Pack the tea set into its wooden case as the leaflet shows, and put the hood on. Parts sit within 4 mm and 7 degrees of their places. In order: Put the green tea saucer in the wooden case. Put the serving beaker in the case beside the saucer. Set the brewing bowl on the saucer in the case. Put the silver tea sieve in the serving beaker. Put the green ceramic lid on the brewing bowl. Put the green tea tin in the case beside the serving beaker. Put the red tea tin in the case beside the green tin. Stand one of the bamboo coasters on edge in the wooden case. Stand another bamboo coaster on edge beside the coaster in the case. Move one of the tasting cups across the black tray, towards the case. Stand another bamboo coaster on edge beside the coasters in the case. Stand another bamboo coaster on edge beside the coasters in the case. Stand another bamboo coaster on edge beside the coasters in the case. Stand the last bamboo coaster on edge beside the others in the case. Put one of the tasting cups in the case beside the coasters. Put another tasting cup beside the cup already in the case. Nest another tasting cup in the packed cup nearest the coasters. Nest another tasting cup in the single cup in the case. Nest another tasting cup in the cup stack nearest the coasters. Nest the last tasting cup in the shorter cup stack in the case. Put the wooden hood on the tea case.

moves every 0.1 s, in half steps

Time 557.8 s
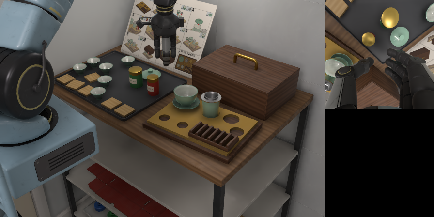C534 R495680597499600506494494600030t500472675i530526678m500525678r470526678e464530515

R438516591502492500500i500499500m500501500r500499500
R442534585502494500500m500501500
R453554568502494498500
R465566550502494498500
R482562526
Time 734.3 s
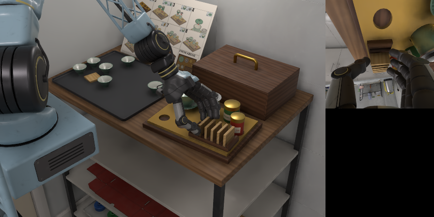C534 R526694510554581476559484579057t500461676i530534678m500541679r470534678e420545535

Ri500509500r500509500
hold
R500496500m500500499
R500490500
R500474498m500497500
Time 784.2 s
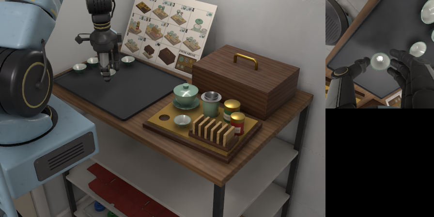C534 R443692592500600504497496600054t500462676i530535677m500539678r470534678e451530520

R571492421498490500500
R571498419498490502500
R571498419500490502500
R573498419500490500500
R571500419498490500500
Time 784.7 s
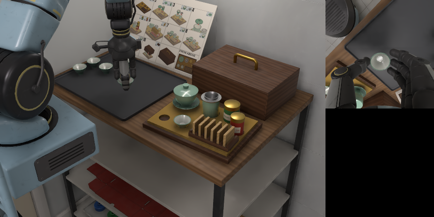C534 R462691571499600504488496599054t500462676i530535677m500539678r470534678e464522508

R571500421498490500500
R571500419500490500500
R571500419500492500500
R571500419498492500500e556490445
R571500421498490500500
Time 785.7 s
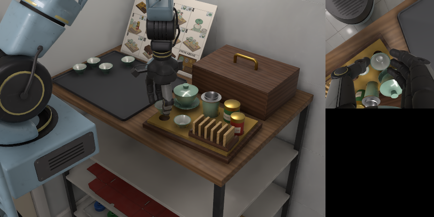C534 R495694535498600504473496596054t500462676i530535677m500539678r470534678e488519485

R503512496
R500502500
hold
hold
hold
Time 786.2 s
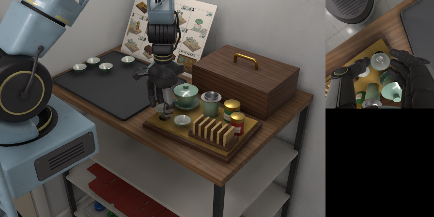C534 R496696535499600503474496596054t500462676i530535677m500539678r470534678e489520487

R500508498
R500516498
R500520500
R500516500
R500510498
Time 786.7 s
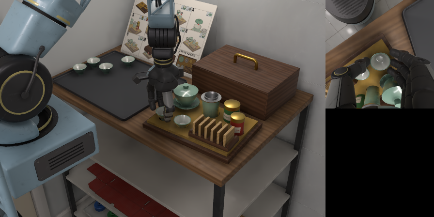C534 R496699535499600503474496596054t500462676i530535677m500539678r470534678e489523489

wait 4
Rt500503500m500495500
Rt500501500m500498500
Rt500499500m500501500
Ri500501500r500501500
Rt500499500i500502500m500501500r500502500
Rt500499500m500501500
Rt500496500i500504500m500503500r500504500
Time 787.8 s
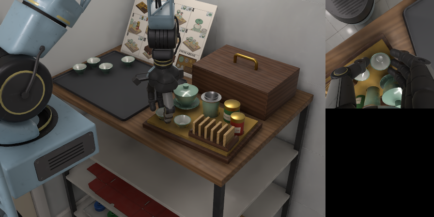C534 R496700535499600503474496596057t500461676i530536677m500541678r470536678e489523490

Rt500495500i500505500m500504500r500507500
Ri500505501
Rt500497500m500501500
Rm500499500
Ri500501500
R500496502i500501500
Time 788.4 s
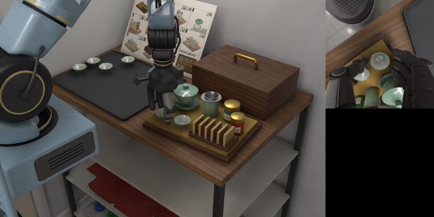C534 R496700535499600503474496596064t500456676i530542678m500544678r470542678e489523490

R500486502
R500476500
R500476498
R500480498
R500490500
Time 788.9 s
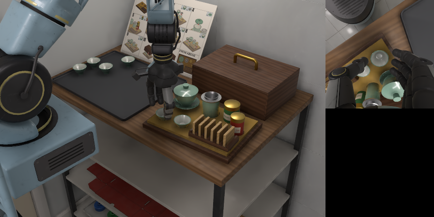C534 R496695535499600503474496596064t500456676i530542678m500543678r470542678e488520486

hold
hold
R493490523502502500500t500498500i500502500m500501500r500502500
R484480548502506500500
R472482577500512500500t500498500i500502500
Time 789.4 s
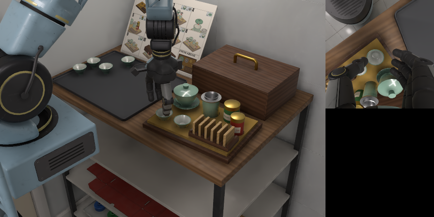C534 R494693540499600504475495597066t500455676i530543678m500544678r470543678e487519487

R465492594498514500500
R464498606500516500500
R464498608500516500500
R462498606500518500500
R462498606502518500500
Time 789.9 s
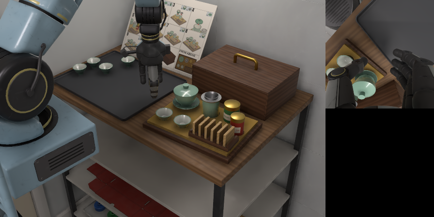C534 R484691566499600503490497599067t500454676i530544678m500544678r470544678e478524501

R462500606502518500500
R464500606502518500500
R462500608502520498500
R462498608502520498500
R462498606500518500500e467544552
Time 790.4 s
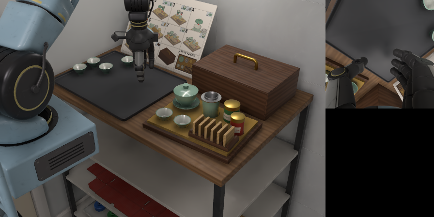C534 R473691594500600504508496600067t500454676i530544678m500544678r470544678e468533516

R464500606500518500500e471548551
R464500606502518500500
R462498608502518498500
R462498606502516498500
R462500606502516500500
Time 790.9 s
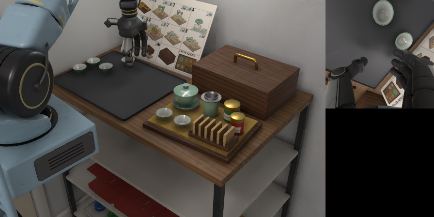C534 R464691619500600503522497597067t500454676i530544678m500544678r470544678e459548530

R465504598502514500500
R470510587502512498500
R478520560502508498500
R488526533502506500500
R498518512
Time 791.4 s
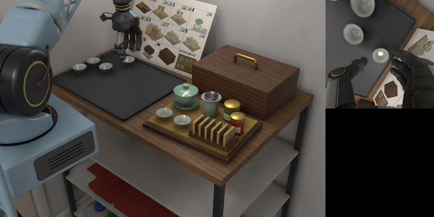C534 R456695640501600503533497594067t500454676i530544678m500544678r470544678e451564540

hold
hold
hold
R500518502
R500534502502500498500
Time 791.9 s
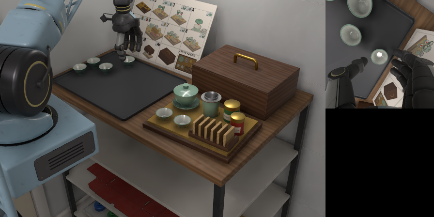C534 R456697641501600504534496594067t500454676i530544678m500544678r470544678e451565540

R500542502
R500532500
R500518498
hold
hold
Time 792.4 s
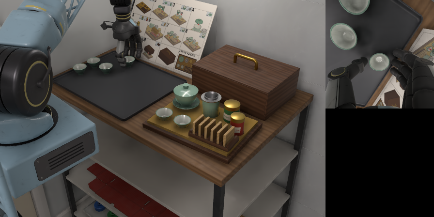C534 R456704641501600504534496594067t500454676i530544678m500544678r470544678e451570542

hold
R502500500t500502500i500498500m500498500r500498500
Rt500505500i500495500m500495500r500495500
Rt500509500i500491500m500491500r500492500
Rt500505500i500495500m500495500r500495500
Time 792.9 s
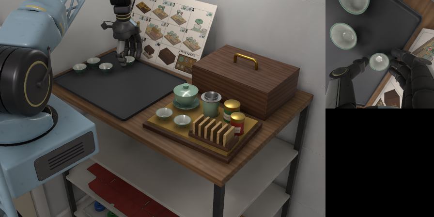C534 R456704641501600504534495594056t500459676i530538678m500538678r470539678e451570542

Rt500505500i500495500m500494500r500495500
Rt500501500i500499500m500499500r500500501
Rt500504499i500498499m500497499r500499499
Rt500505499r500499500
R500496498t500506499i500498499m500496499r500498499
R500478498m500495499
R503452496i500499500
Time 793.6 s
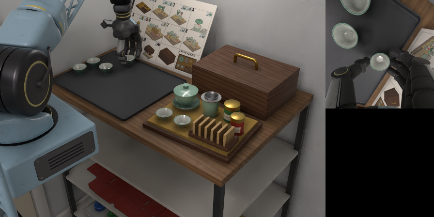C534 R456701641501600505534495594053t500462676i530534677m500538678r470535677e451568541

R506426485m500494499r500499500
R512412469
R523414449500498500500
R532428430
R539446416
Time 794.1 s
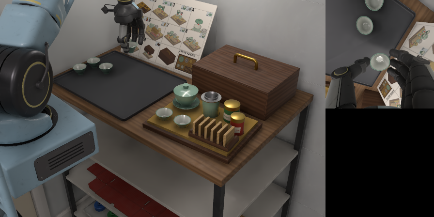C534 R462681629502600505533494594053t500462676i530534677m500538678r470535677e454548532

R540462408498500502500
R543476403e536436442
R543484401
R543492401
R543496403498498500500
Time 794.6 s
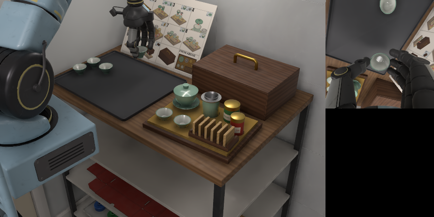C534 R473676604501600505533495594053t500462676i530534677m500538678r470534677e462530517

R543500403
R545498401
R544498399
R543498401498500502500
R543500403
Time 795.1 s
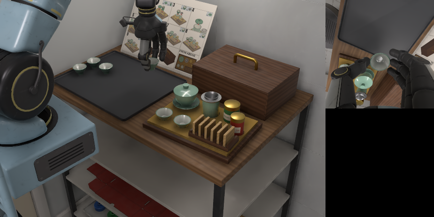C534 R485676579501600505532495595053t500462676i530534677m500538678r470534677e468519503

R545500403
R543500401
R543498401498498500500
R543500401
R543500401
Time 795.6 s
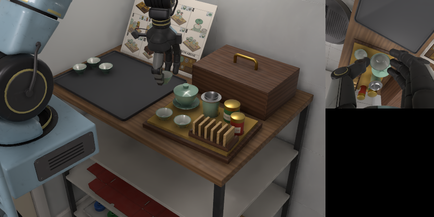C534 R496676556501600505531495595053t500462676i530534677m500538678r470534677e474512489

R543500403
R543502403
R543512403
R542524409
R534542428
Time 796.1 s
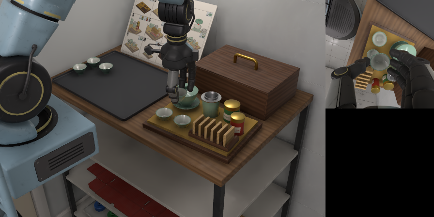C534 R508679529501600504531495595053t500462676i530534677m500538678r470534677e481508476

R523556449
R512556473
R503544490
R500524498
hold
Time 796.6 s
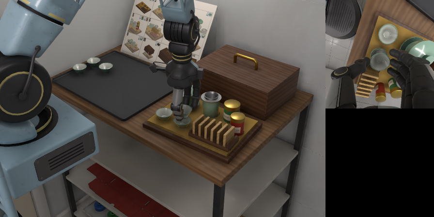C534 R511690524501600504531496595053t500462676i530534677m500538678r470534677e488515479

hold
hold
R498510500
R496520499500498500500
R496524499
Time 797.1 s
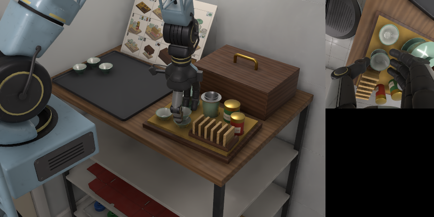C534 R510692524501600504530496595053t500462676i530534677m500538678r470534677e488516481

R498524500
R500522500
R500520500
R500512500
hold
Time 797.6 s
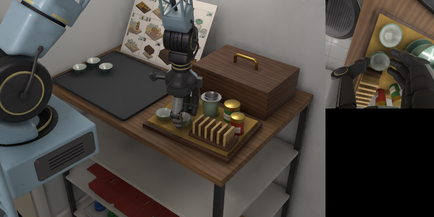C534 R510698524501600504530496595053t500462676i530534677m500538678r470534677e490520484

hold
Rt500503499i500499500m500495499
Rt500501500i500499500m500498500
Rt500499500i500501500m500501500
Rr500501500
Rt500499500i500502500m500501500r500502500
Rt500499500i500502500m500501500
Rt500496500i500504500m500503500r500504500
Rt500494500i500506500m500505500r500506500
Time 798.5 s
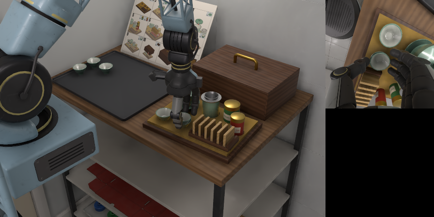C534 R510698524501600504530496595057t500460676i530536677m500540678r470537677e490520484

Rt500495500i500506500m500503499
Ri500504501m500501500
Ri500503501r500502501
hold
R500496500
R500486502
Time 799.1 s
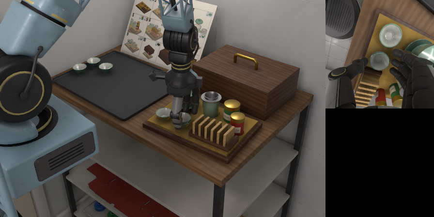C534 R510698524501600504530496595064t500456676i530542678m500543678r470542678e490520484

R500478500
R500476500
R500482498
R500490500
R500496500
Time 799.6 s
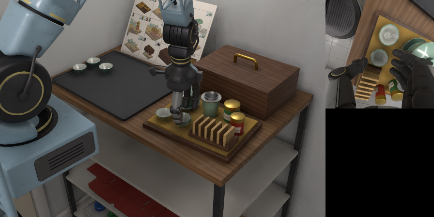C534 R510693524501600504530496595064t500456676i530542678m500543678r470542678e488516481

hold
hold
R495476505500502500500t500498500i500502500m500501500r500502500
R488450515500504500500e477470475
R471440538500506500500
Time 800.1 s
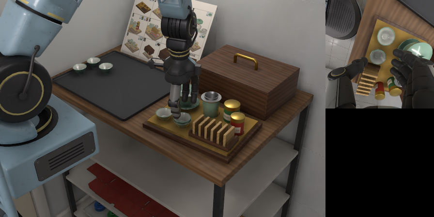C534 R509686526501600504532496595066t500454676i530544678m500544678r470544678e486513479

R456448561500508500500m500501500
R445468581500510500500
R438484587500510502500
R438494587500510502500
R440498585500510500500
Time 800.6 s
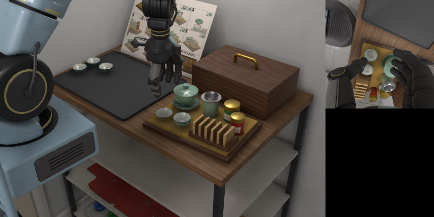C534 R493680547501600504540496592067t500454676i530544678m500544678r470544678e474510487

R438500587500510500500
R436500588500510500500
R438500589500510500500
R438500587502510500500
R438498587502510500500
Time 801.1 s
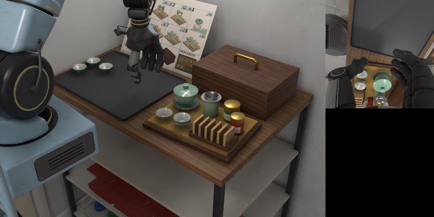C534 R478680567501600503548497588067t500454676i530544678m500544678r470544678e462515501

R438498587502512500500
R438500587500512500500
R438500587500510500500
R438498587500510500500
R436498586502510498500
